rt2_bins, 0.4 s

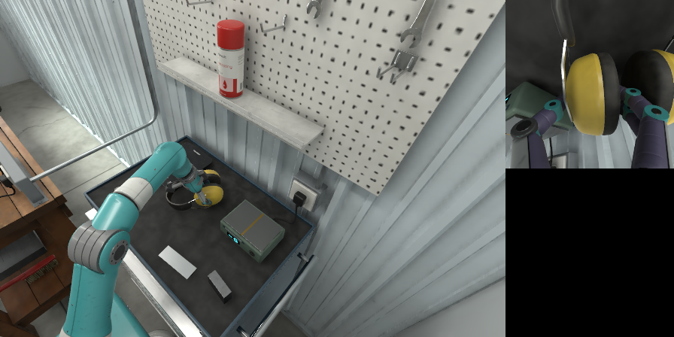R 543 131 72, 36 -15 -92, 54 84 7, 45, tips 0 -30 122, 10 30 123, -10 30 123. Camera 210 -309 770, 55 43 -72, 66 -75 6

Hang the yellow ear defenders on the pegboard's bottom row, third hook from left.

0 127 128 162 128 128 128 182 128 128 128 128 128 128 128 128 128
